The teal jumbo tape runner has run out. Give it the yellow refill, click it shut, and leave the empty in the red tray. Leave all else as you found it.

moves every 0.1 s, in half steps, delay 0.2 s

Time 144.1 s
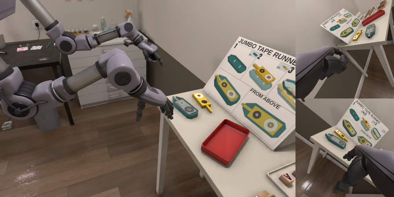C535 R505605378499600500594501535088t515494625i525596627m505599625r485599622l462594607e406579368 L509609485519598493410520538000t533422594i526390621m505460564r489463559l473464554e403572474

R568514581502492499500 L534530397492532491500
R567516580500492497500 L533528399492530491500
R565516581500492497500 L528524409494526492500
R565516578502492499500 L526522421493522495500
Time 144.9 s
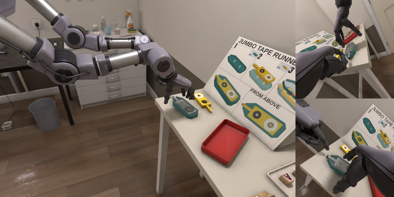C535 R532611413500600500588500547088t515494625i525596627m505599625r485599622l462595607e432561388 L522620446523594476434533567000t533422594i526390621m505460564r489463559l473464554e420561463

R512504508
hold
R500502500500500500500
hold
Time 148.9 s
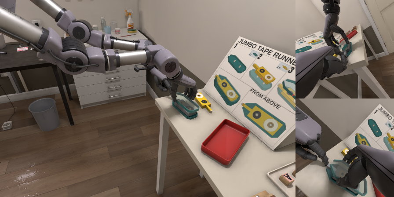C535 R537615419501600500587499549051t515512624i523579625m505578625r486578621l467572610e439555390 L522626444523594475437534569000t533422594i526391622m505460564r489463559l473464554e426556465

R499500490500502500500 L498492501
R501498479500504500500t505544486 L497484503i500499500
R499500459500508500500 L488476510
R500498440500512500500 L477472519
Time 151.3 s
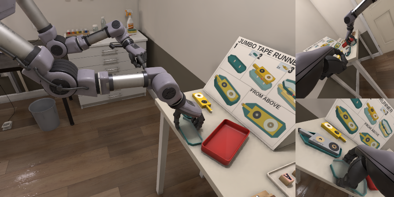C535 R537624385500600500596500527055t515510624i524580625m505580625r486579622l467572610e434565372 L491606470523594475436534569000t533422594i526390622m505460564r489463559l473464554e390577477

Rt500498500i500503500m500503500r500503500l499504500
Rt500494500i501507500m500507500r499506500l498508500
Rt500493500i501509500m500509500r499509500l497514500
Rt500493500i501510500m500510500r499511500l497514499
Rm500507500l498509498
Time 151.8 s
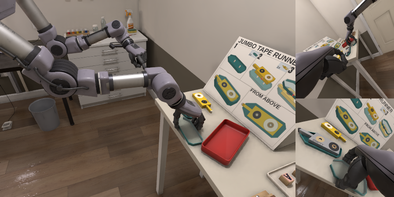C535 R537624385500600500596500527065t515506624i524586625m505585626r486584622l465580610e434565372 L491606470523594475436534569000t533422594i526390622m505460564r489463559l473464554e390577477

Rt500498500i500502500m500503500r500503500
Ri500499500
Rt500501500m500499500
R500498500
hold
R500496500
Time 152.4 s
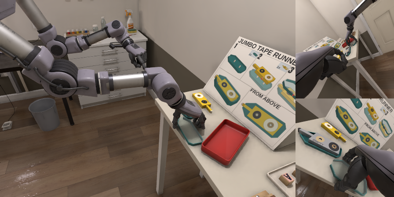C535 R537624385500600500596500527077t515500624i525593625m505593626r485593622l463592608e434565372 L491606470523594475436534569000t533422594i526390622m505460564r489463559l473464554e390577477

hold
R500498500
R500500500
R500502500
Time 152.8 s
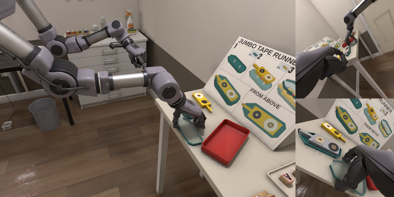C535 R537623385500600500596500527076t515501624i525592625m505592626r485593622l463592608e434565372 L491606470523594475436534569000t533422594i526390622m505460564r489463559l473464554e390577477

R500504500
hold
hold
hold
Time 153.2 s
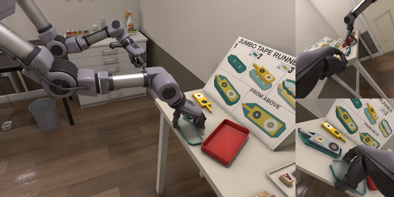C535 R537623385500600500596500527076t515501624i525592625m505592626r485593622l463592608e434565372 L491606470523594475436534569000t533422594i526390622m505460564r489463559l473464554e390577477

R500496500 L498496501
R500484500e500484500 L498486501e498486501
R500468500e501466502 L500470500e500468500
R503454500e500456500 L502454499e500456500
R500446500e500456500 L502444499e500456500
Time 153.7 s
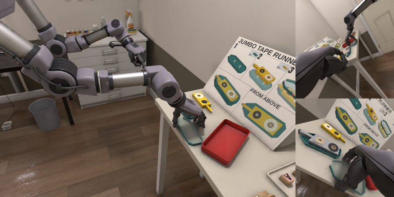C535 R537621385500600500596500527076t515501624i525592625m505592626r485593622l463592608e434564372 L490604470523594475436534569000t533422594i526390622m505460564r489463559l473464554e390576477

R500450500e498458501 L500450500e500458500
R500458500e500458500 L500458500e500458500
R500458500e500458500 L500458500e500458500
R500458500e500458500 L500460500e500458500
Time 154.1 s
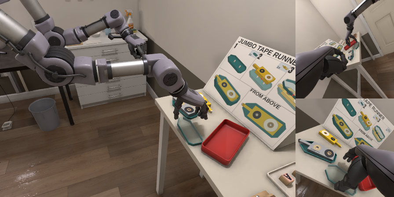C535 R537610385500600500596500527076t515501624i525592625m505592626r485593622l463592608e434555372 L490593470523594475436534569000t533422594i526390622m505460564r489463559l473464554e390567477

R500460500e500458500 L500460500e500458500
R500468500e501458502 L500468500e498460501
R500478500e503464500 L500478500e497466500
hold
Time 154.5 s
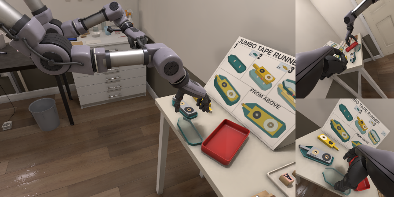C535 R537602385500600500596500527076t515501624i525592625m505592626r485593622l463592608e434546372 L490584470523594475436534569000t533422594i526390622m505460564r489463559l473464554e390558477

hold
hold
hold
hold
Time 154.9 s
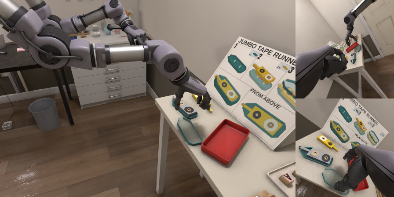C535 R537600385500600500596500527076t515501624i525592625m505592626r485593622l463592608e435541372 L490583470523594475436534569000t533422594i526390622m505460564r489463559l473464554e390554477

B501500502
B501499508
B501497517
B501495527
B501494536
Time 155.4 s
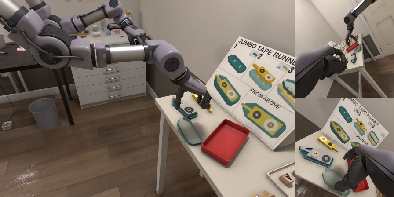C535 R538600386500600500596500528076t515501624i525592625m505592626r485593622l463592608e435541373 L490583471523594475436534569000t533422594i526390622m505460564r489463559l473464554e389554477

B502493544
B502492552
B503491558
B503489565
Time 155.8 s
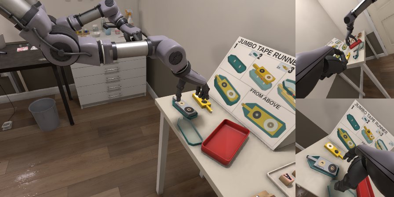C535 R540600401500600500593500537076t515501624i525592625m505592626r485593622l463592608e440541378 L484583481526594477429534562000t533422594i526390622m505460564r489463559l473464554e383554477

B503489569
L500500500 B503488575
B504487579
B504486583
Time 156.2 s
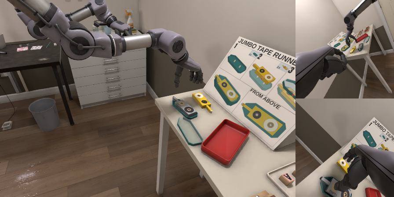C535 R541600430500600500584500554076t515501624i525592625m505592626r485593622l463592608e447541388 L472583498530594482419534548000t533422594i526390622m505460564r489463559l473464554e373554476

B504487584
B504487584
B505487584
B505487582
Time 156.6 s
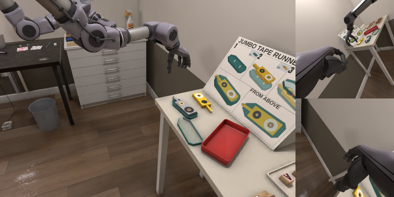C535 R535600466500600500569500572076t515501624i525592625m505592626r485593622l463592608e453541403 L451583516533594490410534527000t533422594i526390622m505460564r489463559l473464554e360554471

B504487579
B503488575
B503488572
B503489566
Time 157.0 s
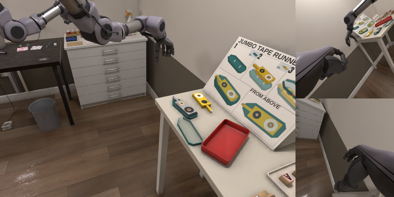C535 R519600501500600500550500587076t515501624i525592625m505592626r485593622l463592608e455541420 L426583529534594498406534505000t533422594i526390622m505460564r489463559l473464554e349554463

B503491558
B503492552
B502493545
B501494536
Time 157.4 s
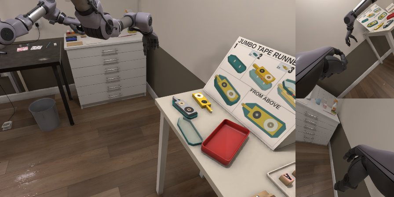C535 R501600526500600500532500595076t515501624i525592625m505592626r485593622l463592608e453541433 L404583534534594505407534486000t533422594i526390622m505460564r489463559l473464554e341554455

B501495527
B501497519
B500499510
hold
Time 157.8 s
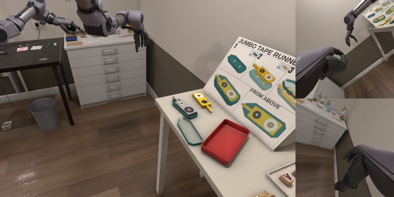C535 R488600538500600500521500598076t515501624i525592625m505592626r485593622l463592608e452541441 L391583535533594509409534475000t533422594i526390622m505460564r489463559l473464554e338554449

hold
hold
hold
hold
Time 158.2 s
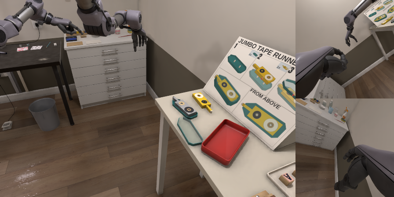C535 R486600539500600500519500598076t515501624i525592625m505592626r485593622l463592608e451541442 L388583535533594509410534474000t533422594i526390622m505460564r489463559l473464554e337554448

R504500489500502500500
R509502477500504500500
R518506453500508500500
R529508434501514502500
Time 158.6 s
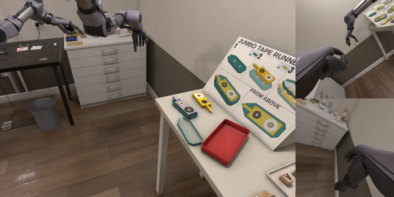C535 R486600538500600500520500598076t515501624i525592625m505592626r485593622l463592608e451542441 L389583536533594509410534474000t533422594i526390622m505460564r489463559l473464554e337554448

R536510415500518503500
R541510406500518503500
R543510402500518503500
R542510400500520503500
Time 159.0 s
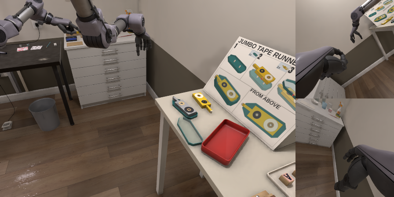C535 R493602523499600501530500595076t515501624i525592625m505592626r485593622l463592608e452549429 L388583535533594509410534474000t533422594i526390622m505460564r489463559l473464554e337554448

R544510396500520500500
R543512399500520500500
R543512399500520503500
R543510399500520503500
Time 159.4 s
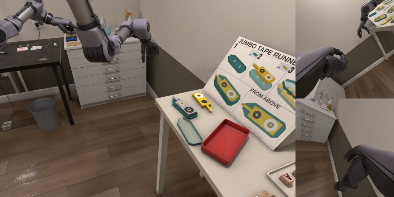C535 R502604502499600501543499590076t515501624i525592625m505592626r485593622l463592608e457555409 L388583535533594509410534474000t533422594i526390622m505460564r489463559l473464554e337554449

R545510398501520502500
R544512396501520502500
R543510399501520502500
R543510399500520503500
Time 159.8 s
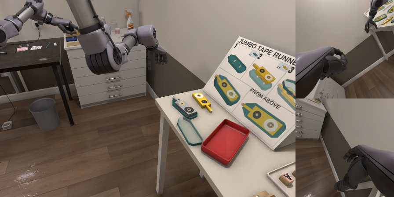C535 R511606480497600503556499583076t515501624i525592625m505592626r485593622l463592608e465555387 L388583535533594509410534474000t533422594i526390622m505460564r489463559l473464554e337554449

R542510400500520503500
R543510399501520502500
R543510399500520500500
R543510399500520500500
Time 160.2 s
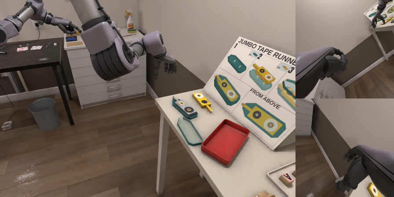C535 R520608459496600504568500573076t515501624i525592625m505592626r485593622l463592608e475548366 L389583535533594509410534474000t533422594i526390622m505460564r489463559l473464554e337554448

R542510400501520502500
R542512397501520502500
R543510399501520502500
R542510400501520502500
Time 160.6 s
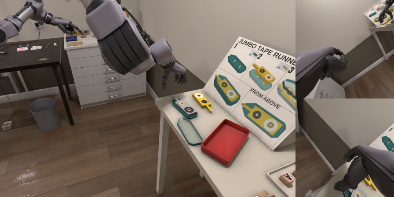C535 R530610437496600505578500563076t515501624i525592625m505592626r485593622l463592608e486534349 L388583535533594509410534474000t533422594i526390622m505460564r489463559l473464554e337554448

R538510411501518502500
R531510422501516502500
R522506445502512499500
R515502464500508500500
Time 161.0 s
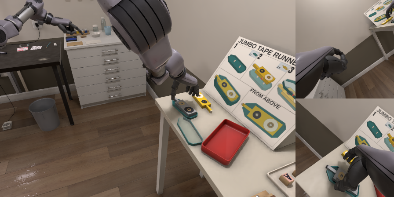C535 R538612418496600506586500552076t515501624i525592625m505592626r485593622l463592608e494518340 L389583535533594509410534474000t533422594i526390622m505460564r489463559l473464554e337554448

R506502485
hold
R500500500
hold
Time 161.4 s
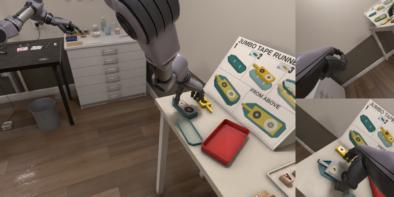C535 R541613411496600507588500547076t515501624i525592625m505592626r485593622l463592608e497513338 L389583535533594509410534474000t533422594i526390622m505460564r489463559l473464554e337554448

hold
R502512499t500502500i500498500m500499500r500498500l501495501
R503524500502500499500t500505500i500495500m500495500r500495500l502491501
R500532500t500508500i499492500m500492500r501492500l502489501
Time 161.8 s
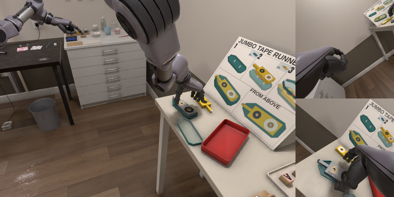C535 R541613411496600507588500547076t515501624i525592625m505592626r485593622l463591608e497512338 L389583535533594509410534474000t533422594i526390622m505460564r489463559l473464554e337554448

R500534500t500510500i499490500m500490500r501490500l502490500
R500526500t500511500i499489500m500489500r501489500l502491500
R500516500t500511500i499489500m500489500r501489500l501495500
Rt500510500i500495500m500495500r500495500l501496500
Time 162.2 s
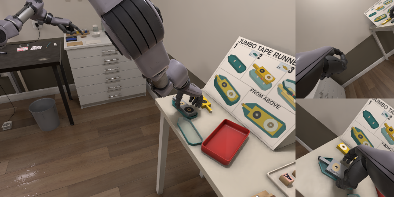C535 R541619411496600508588500547057t515511624i524582625m505583626r486583622l466578609e491521339 L388583535533594509410534474000t533422594i526390622m505460564r489463559l473464554e337554448

R500502500t500503500i500495500m500495500r500495500
Rt500499500i500498500m500499500r500495500l501497500
Rt500504499i500496499m500497499r501494500l501497500
Rt501511498i500495499r500499500
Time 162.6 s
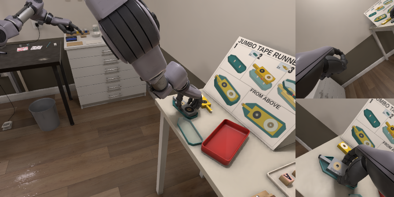C535 R541621411497600507588499547042t515518625i523575626m505575626r487574622l467572609e489523340 L389583535533594509410534474000t533422594i526390622m505460564r489463559l473464554e337554448

Rt501513498i500495499m500497499r500499500
Rt501514498i499493499m500496499l500499500
Rr500498499l500498500
R500498500
R500488500
R502476499r500499500
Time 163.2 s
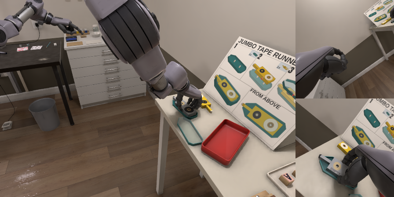C535 R541621411497600507588499547040t515519624i523573625m505573625r487573622l467569609e489523340 L388583535533594509410534474000t533422594i526390622m505460564r489463559l473464554e337554448

R505462493500504500500
R507456486500510500500
R513468471500520500500
R522486451500532500500
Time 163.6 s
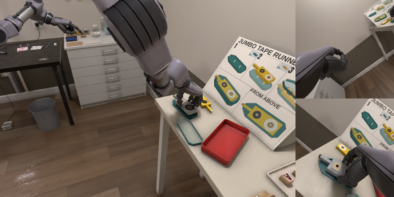C535 R542616410497600508589499546040t515519624i523573625m505573625r487573622l468568609e493517338 L388583535533594509410534474000t533422594i526390622m505460564r489463559l473464554e337554448

R529496429500548500500
R538498414500560500500
R543500404500566500500
R544500403500568500500
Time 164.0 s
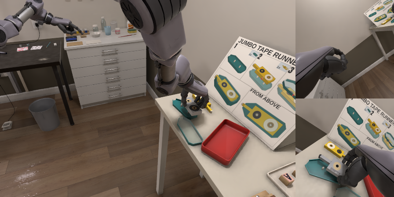C535 R546611401499600508597499525039t515519624i523573625m505573625r487573622l468568609e500507337 L388583535533594509410534474000t533422594i526390622m505460564r489463559l473464554e337554448

R546500399498570501500
R544500403498566501500
R541500409498562501500
R538500414498560501500
